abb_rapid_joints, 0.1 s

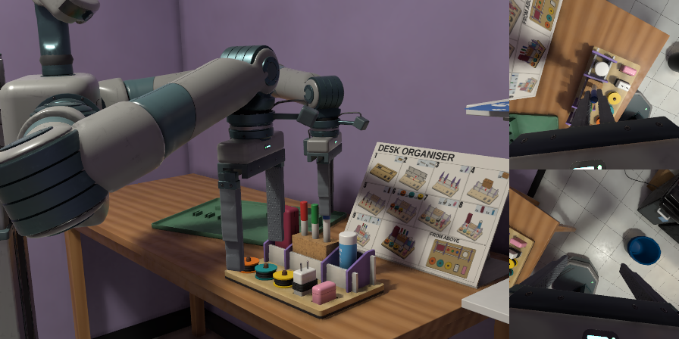R joints 88 93 -67 132 -76 105 -100, 349 -481 971, 0 0 -100, -63 -78 0, 128. L joints 98 7 -96 86 98 -86 45, 602 -63 899, 0 0 -100, -55 -84 0, 15. Torso joints 609. Base. Camera 158 -1353 1269, 21 96 -20, 97 -22 -4
T_ROB_R: MoveAbsJ [87.8,92.6,-67.1,132.2,-76.1,104.9,-99.6], vmax, fine, tool0;
T_ROB_R: g_MoveTo 128.0;
T_ROB_L: MoveAbsJ [97.8,7.2,-95.8,85.8,97.7,-85.7,44.7], vmax, fine, tool0;
T_ROB_L: g_MoveTo 15.4;
Set_torso [609.5];
Set_base [0.0,0.0,0.0];

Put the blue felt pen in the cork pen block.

T_ROB_L: MoveAbsJ [97.2,7.2,-96.1,85.9,97.1,-85.2,44.8], vmax, fine, tool0;
T_ROB_L: g_MoveTo 7.4;
Set_base [0.0,0.1,0.0];
